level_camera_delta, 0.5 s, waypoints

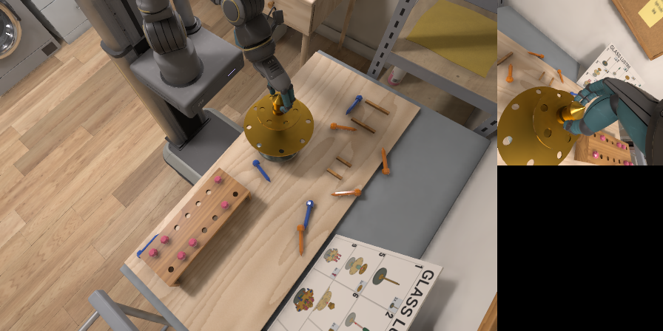R 23 567 398, -2 100 1, 55 2 -84, 37, tips 13 15 104, 20 64 105, 5 65 105. Base. Camera 804, -8 92 38, 100 8 0

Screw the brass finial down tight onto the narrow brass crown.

R500498499501373499501t499499500i500501500m500500500 B500500500
